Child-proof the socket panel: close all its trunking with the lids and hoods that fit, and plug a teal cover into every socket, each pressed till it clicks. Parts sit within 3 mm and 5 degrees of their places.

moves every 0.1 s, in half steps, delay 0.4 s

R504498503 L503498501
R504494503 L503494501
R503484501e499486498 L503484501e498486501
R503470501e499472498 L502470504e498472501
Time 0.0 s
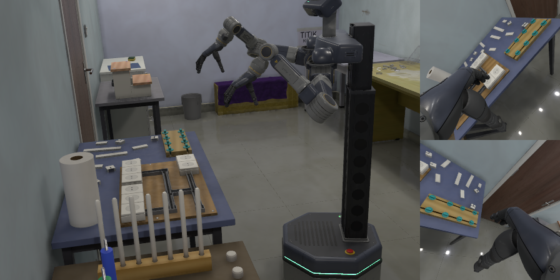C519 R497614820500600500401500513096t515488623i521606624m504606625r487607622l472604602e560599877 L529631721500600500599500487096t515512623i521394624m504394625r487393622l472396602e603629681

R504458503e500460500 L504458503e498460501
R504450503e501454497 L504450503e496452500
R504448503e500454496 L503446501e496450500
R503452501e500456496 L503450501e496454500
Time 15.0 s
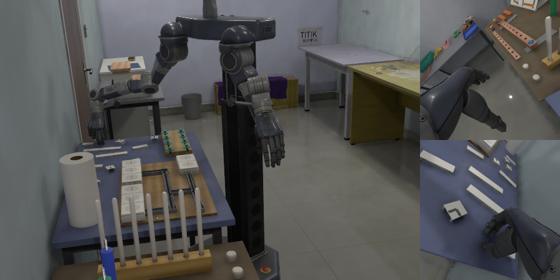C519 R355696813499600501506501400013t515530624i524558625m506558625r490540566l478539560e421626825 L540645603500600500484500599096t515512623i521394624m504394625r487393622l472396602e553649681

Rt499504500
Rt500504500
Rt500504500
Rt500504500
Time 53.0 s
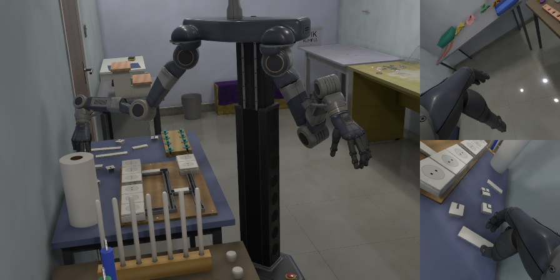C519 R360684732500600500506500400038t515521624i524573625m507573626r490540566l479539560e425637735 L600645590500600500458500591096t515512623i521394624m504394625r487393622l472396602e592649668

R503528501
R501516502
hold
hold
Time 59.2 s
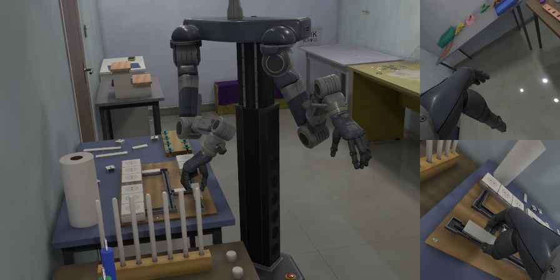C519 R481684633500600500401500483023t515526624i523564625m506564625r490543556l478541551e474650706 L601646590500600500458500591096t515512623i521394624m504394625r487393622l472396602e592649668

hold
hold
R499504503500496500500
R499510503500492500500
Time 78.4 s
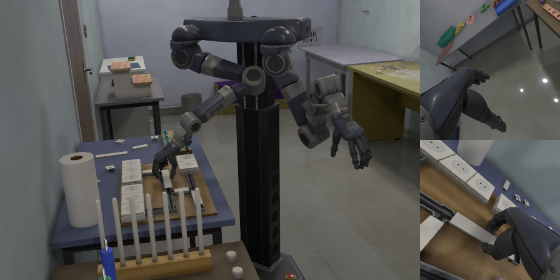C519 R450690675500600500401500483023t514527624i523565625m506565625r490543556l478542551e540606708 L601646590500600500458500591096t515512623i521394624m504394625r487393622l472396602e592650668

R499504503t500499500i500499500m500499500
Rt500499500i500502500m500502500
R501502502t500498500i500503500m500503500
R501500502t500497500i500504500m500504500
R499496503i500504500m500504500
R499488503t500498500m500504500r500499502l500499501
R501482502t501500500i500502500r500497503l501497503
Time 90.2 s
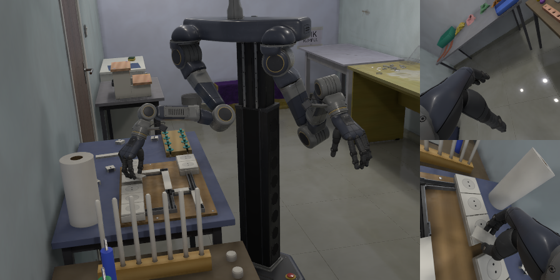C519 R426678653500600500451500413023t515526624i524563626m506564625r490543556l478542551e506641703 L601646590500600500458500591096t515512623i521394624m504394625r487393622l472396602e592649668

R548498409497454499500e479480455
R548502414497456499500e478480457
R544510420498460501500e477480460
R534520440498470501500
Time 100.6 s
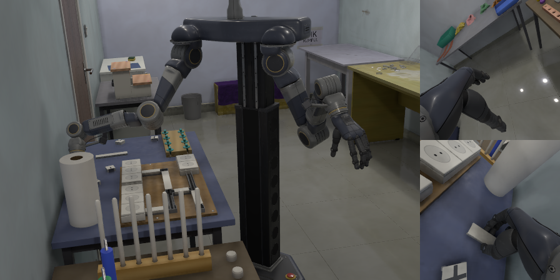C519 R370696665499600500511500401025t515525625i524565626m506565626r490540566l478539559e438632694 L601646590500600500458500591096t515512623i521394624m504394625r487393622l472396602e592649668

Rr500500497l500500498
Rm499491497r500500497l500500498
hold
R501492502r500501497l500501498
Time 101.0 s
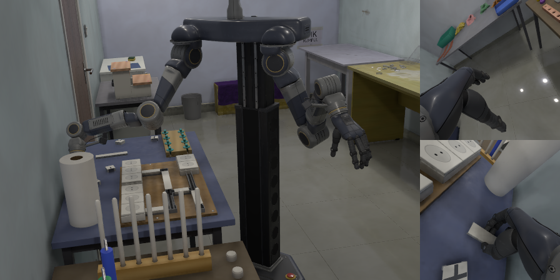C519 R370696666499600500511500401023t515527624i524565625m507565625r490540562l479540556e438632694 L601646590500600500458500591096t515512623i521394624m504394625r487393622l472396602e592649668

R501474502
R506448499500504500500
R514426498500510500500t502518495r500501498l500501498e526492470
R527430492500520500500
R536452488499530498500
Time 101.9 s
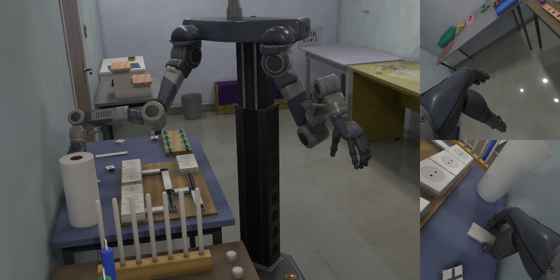C519 R374681664499600500500500400023t515527624i524564625m506565625r490542557l478542551e448632688 L601645590500600500458500591096t515512623i521394624m504394625r487393622l472396602e592650668

R542498487500534500500
R544498486502534499500
R542500487501536497500
R542500485500536500500
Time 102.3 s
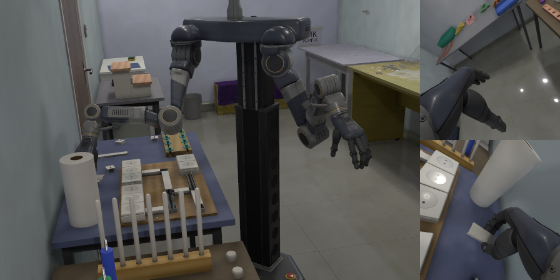C519 R382678661499600500476500403023t515527624i524564625m506565625r490542556l478542551e461636686 L601645590500600500458500591096t515512623i521394624m504394625r487393622l472396602e592649668

R542500485500536500500
R542500487500534500500e569492505
R542500487500534500500
R544498486500536500500
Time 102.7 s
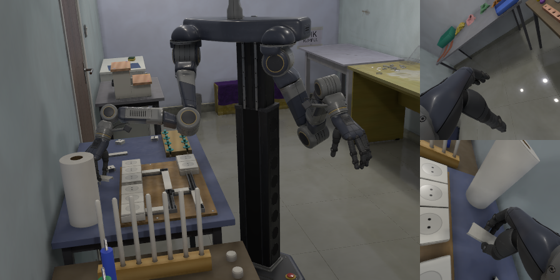C519 R392678657500600500451500413023t515527624i524564625m506565625r490542556l478542551e477638687 L601646590500600500458500591096t515512623i521394624m504394625r487393622l472396602e592649668

R542498487500536500500
R542500485500536500500
R542500485499536498500
R542500487501536497500t503518495i498490498r500501500
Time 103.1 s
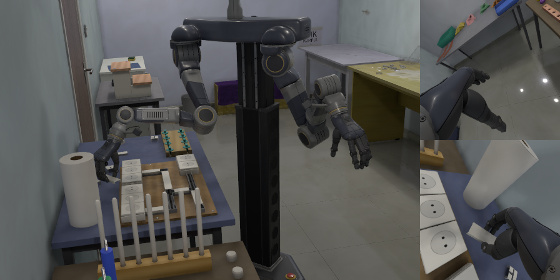C519 R402678653499600500427500431023t515527624i524564625m506565625r490542556l478542551e496636689 L601646590500600500458500591096t515512623i521394624m504394625r487393622l472396602e592649668

R542500487502536499500
R544500486500534500500e546456494
R548500484500532500500
R555498481500528500500
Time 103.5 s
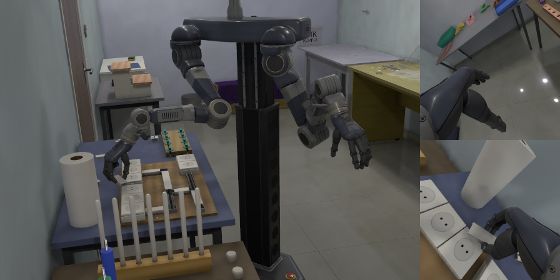C519 R411678650500600500413500451023t515527624i524564625m506565625r490542556l478542551e506631689 L601646590500600500458500591096t515512623i521394624m504394625r487393622l472396602e592649668

R569498477500518500500
R584498472
R593500468
R597500466e536490534
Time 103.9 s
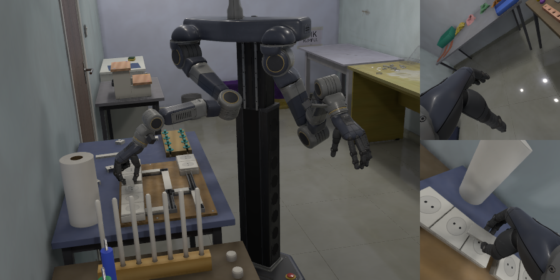C519 R422678646500600500403500477023t516527624i524565626m506564625r490543556l478542551e518621689 L601646590500600500458500591096t515512623i521394624m504394625r487393622l472396602e592649668

R593506468e529490529
R586514471e520496524
R561522480e508504516
R529528491e497510508
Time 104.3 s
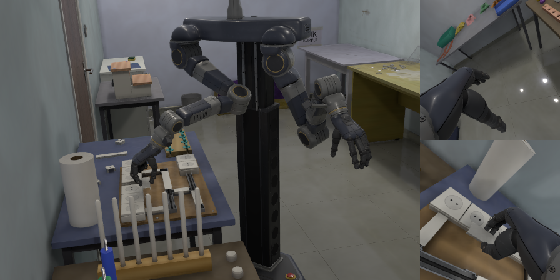C519 R441678638500600500402500482023t516527624i524565626m506564625r490543556l478542551e526619697 L601646590500600500458500591096t515512623i521394624m504394625r487393622l472396602e592649668

R506526499e495510503
R501512502
hold
hold
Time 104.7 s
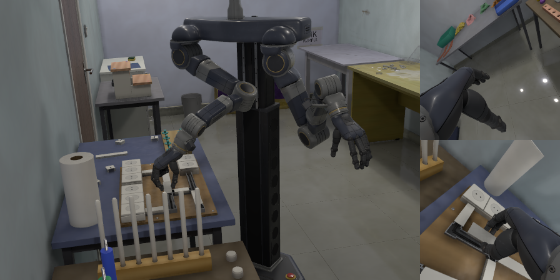C519 R456680633500600500402500482023t516527624i524565626m506564625r490543556l478542551e529619701 L601646590500600500458500591096t515512623i521394624m504394625r487393622l472396602e592649668

hold
R499504503498498501500t500518495i498489497
R500510504498496501500
R500516504497496499500
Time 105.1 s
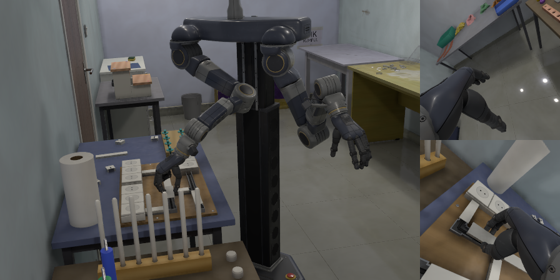C519 R457684632500600500402500482023t516527624i524565626m506564625r490543556l478542551e529621701 L601646590500600500458500591096t515512623i521394624m504394625r487393622l472396602e592649668

R499520503
R499520503
R499516503
R499512503
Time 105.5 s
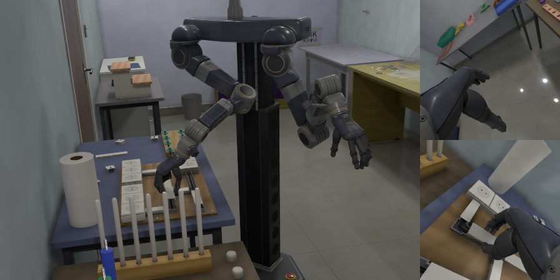C519 R457686632500600499402500480023t515527624i523564626m506564625r490543556l478542551e528622702 L601646590500600500458500591096t515512623i521394624m504394625r487393622l472396602e592649668

R499510503
R501506502
hold
hold
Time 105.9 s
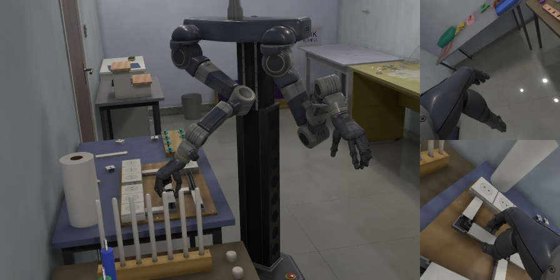C519 R457690632500600499402500480023t515527624i523564626m506564625r490543556l478542551e527624703 L601646590500600500458500591096t515512623i521394624m504394625r487393622l472396602e592649668

R500502504t501514497i499492498m500494498
Rt500505499i500497499m500498499
Rt500499500i500501500m500501500
R501500502t500498500i500502500m500502500
Rt500497500i500503500m500503500
R499496503t500496500i500504500m500504500
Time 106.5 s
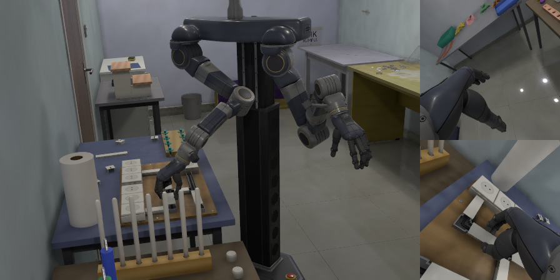C519 R457691632500600499402500480023t515526624i523564626m506564625r490543556l478542551e527624703 L601646590500600500458500591096t515512623i521394624m504394625r487393622l472396602e592649668

R499488503501500502500i500506500m500505500r500498503l501498502
R499482503503500501500t500499500i500504499m500503500r500497504l501498503
R501484502r500498506l500498506
R501486502i500500499
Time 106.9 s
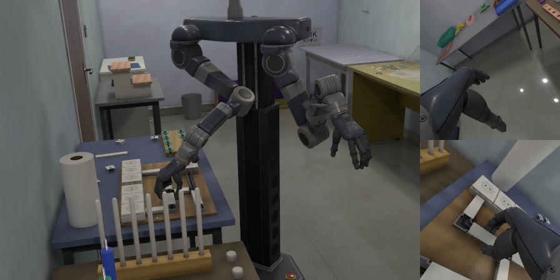C519 R457691632500600499402500480030t515523625i524568626m506568625r490543556l478542551e527624703 L601646590500600500458500591096t515512623i521394624m504394625r487393622l472396602e592649668

R515490504l500500502
R528494507r500500502l501500502e515492513
R528498507r500500502
R520504506r500500502
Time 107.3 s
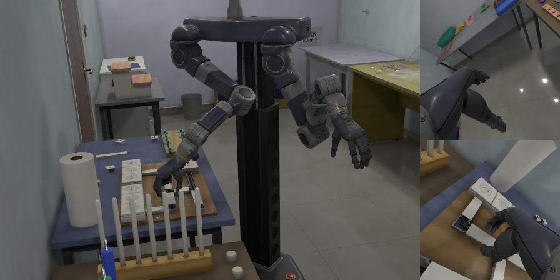C519 R458688632500600500402500480035t515522625i524572625m506571625r490540562l478539557e528623702 L601646590500600500458500591096t515512623i521394624m504394625r487393622l472396602e592649668

R511514504r500500502l500500501
R504522503r500500502l500500501
R499524503
R502530504i500501501
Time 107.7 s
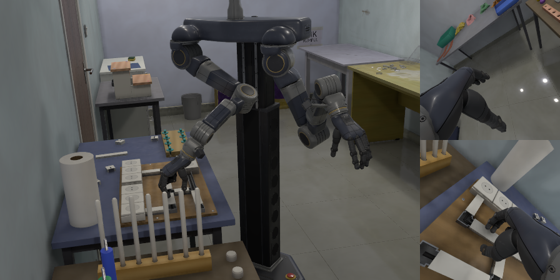C519 R463687633500600500402500480034t515522625i524572625m506571625r490540564l479539558e530622705 L601646590500600500458500591096t515512623i521394624m504394625r487393622l472396602e592650668

R504534505m501503502
R504536505i501503502
Rm501504503
Ri501503503m501505503
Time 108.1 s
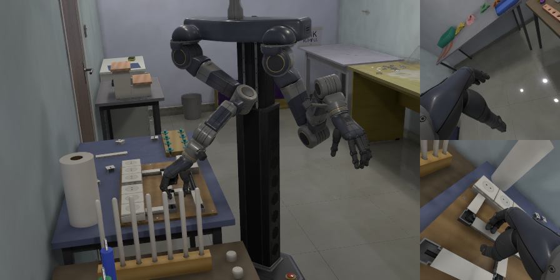C519 R463689633497600499402497480032t515522625i523569624m506569624r490540566l478539559e529624706 L601645590500600500458500591096t515512623i521394624m504394625r487393622l472396602e592649668

Ri501504503m501506503
hold
R504534503t500499500i501506502m501508503
R502526504i501507502m500508503
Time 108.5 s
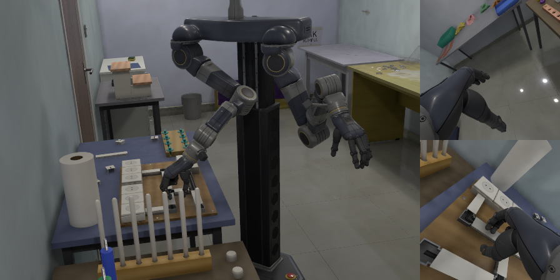C519 R463689633496600498402496480032t515522625i524569624m506569624r490540566l478539559e529625707 L601646590500600500458500591096t515512623i521394624m504394625r487393622l472396602e592650668

R502514504m500509503
R499502503i500507501m500508502
R496488502m500507501e506482489
R496470502e510476489
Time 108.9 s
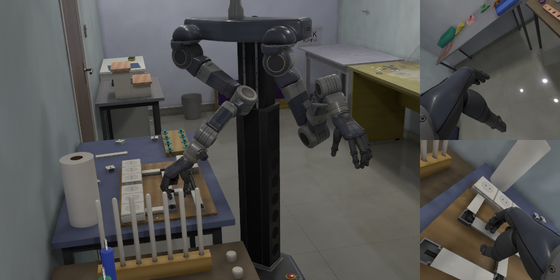C519 R463689633496600498402496480034t515521625i524571626m506571625r490540566l478539559e529625707 L601646590500600500458500591096t515512623i521394624m504394625r487393622l472396602e592650668

R494456507499502498500i500498499m500499499e513476494
R480454533499510498500i500496499m500495499e514480502
R461460562500518500500i500496499m500495499e513486509
R449478581500526500500e510494511
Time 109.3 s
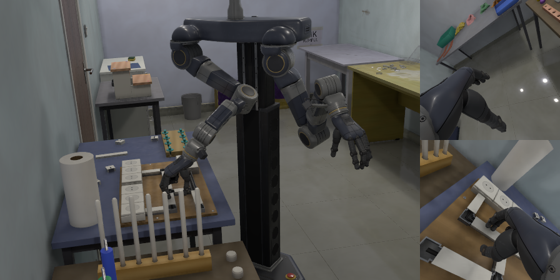C519 R463686633499600500402499480042t515521625i524577627m506578627r490540566l478539559e531622705 L601646589500600500458500591096t515512623i521394624m504394625r487393622l472396602e592649668

R442492589500528500500e502502508
R440498590500530500500e501504506
R440498590500530500500e496506502
R441500591500530500500e494506496
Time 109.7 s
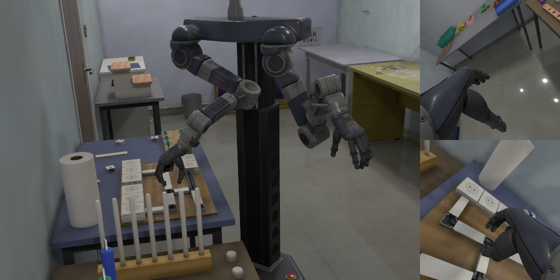C519 R458678642499600500401499490038t515521625i524574626m506574626r490540566l478539559e533619706 L601646590500600500458500591096t515512623i521394624m504394625r487393622l472396602e592649668

R441500591500528500500e490506489
R441500591503528501500e488506484
R440500590503530501500
R440500590500530500500
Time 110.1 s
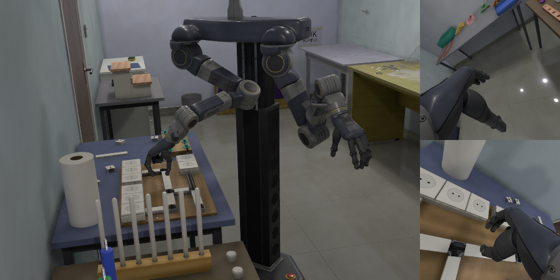C519 R444678664500600499401500516038t515521625i524573626m506573626r490540566l478539559e533620708 L601646590500600500458500591096t515512623i521394624m504394625r487393622l472396602e592649668

R441500591500530500500
R441500591500530500500
R442500589500530500500
R440500590500528500500
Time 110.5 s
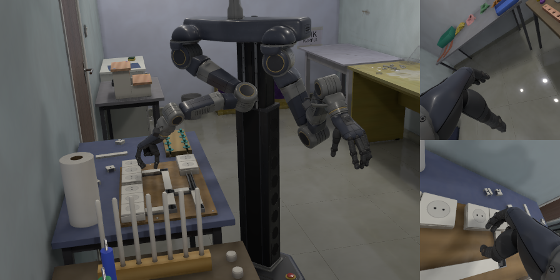C519 R431678684500600500407500537038t515521625i524573626m506573626r490540566l478539559e529622703 L601646590500600500458500591096t515512623i521394624m504394625r487393622l472396602e592649668

R441500591500528500500
R441500591501530502500
R442500589501530502500
R442500589500528500500
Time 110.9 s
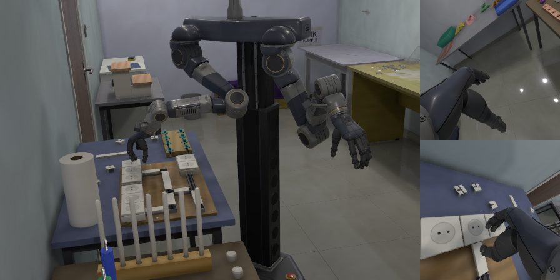C519 R418678703500600500418500557038t515521625i524573626m506573626r490540566l478539559e519627695 L601646590500600500458500591096t515512623i521394624m504394625r487393622l472396602e592649668

R441500591500528500500
R441500591500530500500
R441500591501530502500
R441500591501530502500
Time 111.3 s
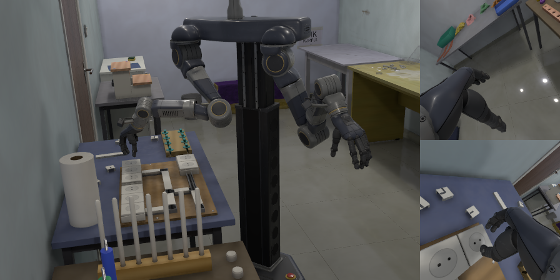C519 R406678723500600500432500573038t515521625i524573626m506573626r490540566l478539559e501634689 L601646590500600500458500591096t515512623i521394624m504394625r487393622l472396602e592649668

R441500591500530500500
R441500591500530500500
R442502589501528502500e388488510
R447508584499528503500
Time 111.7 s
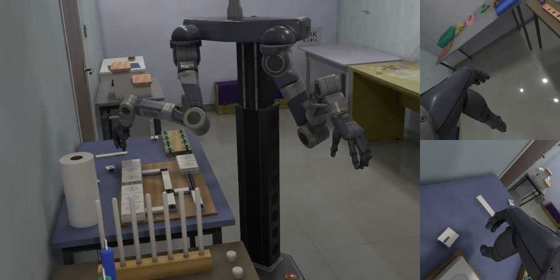C519 R393678742500600500450500587038t515521625i524573626m506573626r490540566l478539559e477640689 L601646590500600500458500591096t515512623i521394624m504394625r487393622l472396602e592649668

R451516576501524502500
R469526547501514502500
R486530518502506504500
R497518504
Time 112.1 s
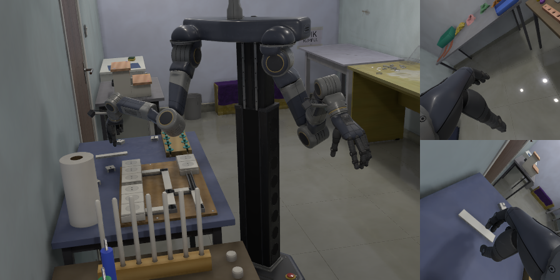C519 R381679762501600500470501595038t515521625i524573626m506573626r490540566l478539559e452638692 L600646590500600500458500591096t515512623i521394624m504394625r487393622l472396602e592649668

hold
R502500499
hold
hold
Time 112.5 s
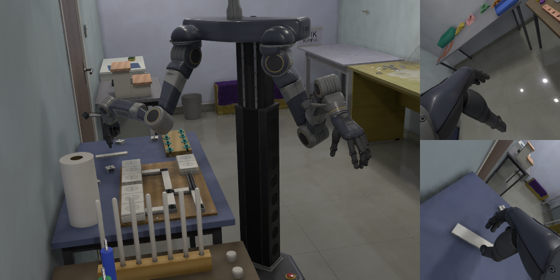C519 R376684768500600500477500597037t515521625i524573626m506573626r490540566l478539559e446638695 L600645590500600500458500591096t515512623i521394624m504394625r487393622l472396602e592649668

hold
hold
R503500501
hold
hold
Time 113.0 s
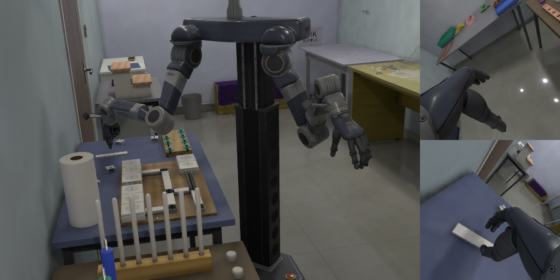C519 R377684768500600501477499597037t515521625i524573626m506573626r490540566l478539559e447638695 L600645590500600500458500591096t515512623i521394624m504394625r487393622l472396602e592649668

hold
R501518502497500499500
R501538502
R501548502
R501546502
R501536502
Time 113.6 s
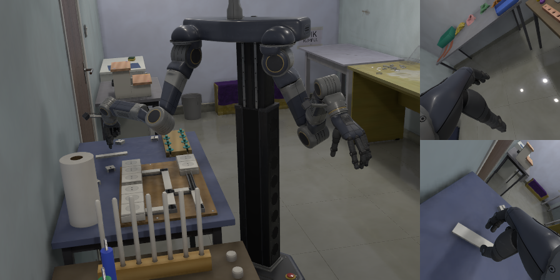C519 R377684768500600501477499597038t515521625i524573626m506573626r490540566l478539559e447638696 L600645590500600500458500591096t515512623i521394624m504394625r487393622l472396602e592649668

R500522500
R501510502
hold
hold
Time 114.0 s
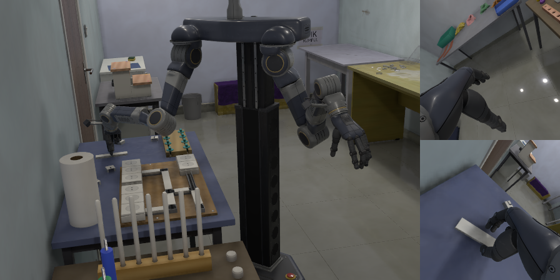C519 R377693768500600500477500597037t515521625i524573626m506573626r490540566l478539559e448640698 L600645590500600500458500591096t515512623i521394624m504394625r487393622l472396602e592649668

hold
Rt500505500i500494500m500495500
hold
Rm500495500
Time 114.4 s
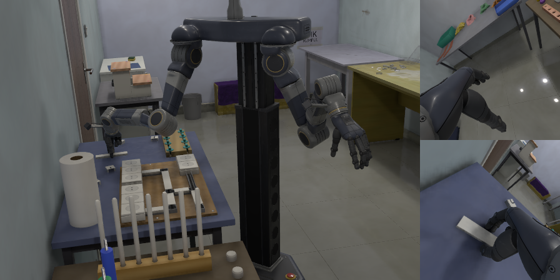C519 R377696768500600500477500597037t515521624i524573626m506573625r490540566l478539559e449641699 L601646590500600500458500591096t515512623i521394624m504394625r487393622l472396602e592649668

Rt500505500i500494500m500495500
Rt500506500i500494500m500495500
Ri500494500m500495500
Rt500502500m500499500
Rt500509498i499496499m500497499r500500499
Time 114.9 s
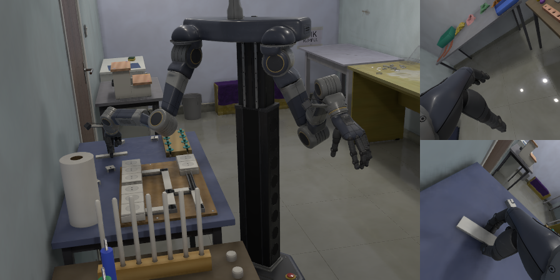C519 R377696768500600500477500597029t515523625i524567626m506567625r490540566l478539559e449641699 L601646590500600500458500591096t515512623i521394624m504394625r487393622l472396602e592649668

Rt501516496i499494498m500495498r500500497l501500497
Rt502521494i498491497m499492497
Rm499492496r500500497
Rt502520494i498489496m499490496r500500497l501501497
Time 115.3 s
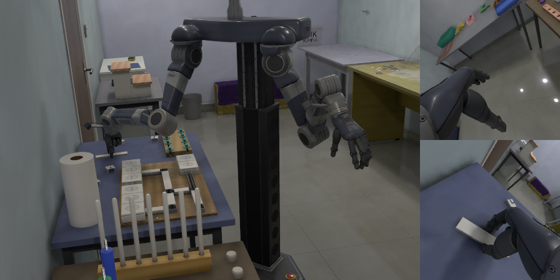C519 R377695768500600500477500597025t515524625i524564626m507565626r490540566l478539559e449641699 L601646590500600500458500591096t515512623i521394624m504394625r487393622l472396602e592649668

R501506502499502498500i499489497
Rr500500497e494494496
Rr500500497l500500498
hold
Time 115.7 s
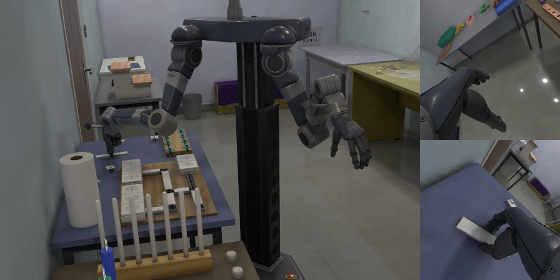C519 R377696768500600500477500597023t515526625i523564626m506564625r490540562l479539556e449641699 L601646590500600500458500591096t515512623i521394624m504394625r487393622l472396602e592649668

Rm500491497r500501497l500500498e507510510
R500504500e521526530
Re527536545
Rr500501499l500501499e528536551
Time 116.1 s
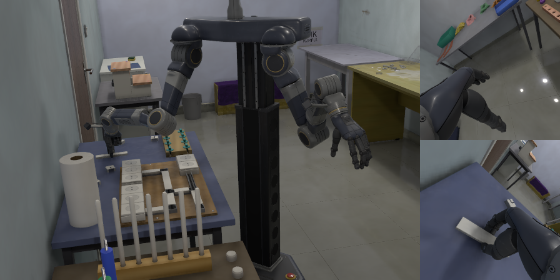C519 R377696768500600500478500598023t515526625i524563626m506564625r490540559l479540553e448640698 L601646590500600500458500591096t515512623i521394624m504394625r487393622l472396602e592649668

Re524532551
Re521526550
Rr499501499l500501499e518522549
Re515518546
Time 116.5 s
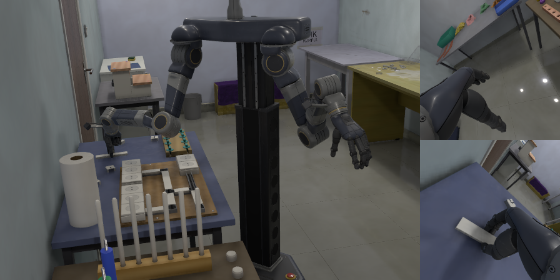C519 R377696768500600500478500598023t515526625i524563626m506564626r490541557l479540552e452645704 L601646590500600500458500591096t515512623i521394624m504394625r487393622l472396602e592649668

Re513514542
Re511512539
Re509510538
Re508508536
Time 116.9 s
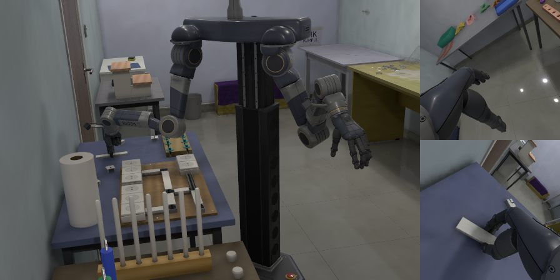C519 R377696768500600500478500598023t515526625i524563626m507564626r490542556l478541551e456651714 L601646590500600500458500591096t515512623i521394624m504394625r487393622l472396602e592649668

Re506506532
Re505506531
Re505504529
Re504504527
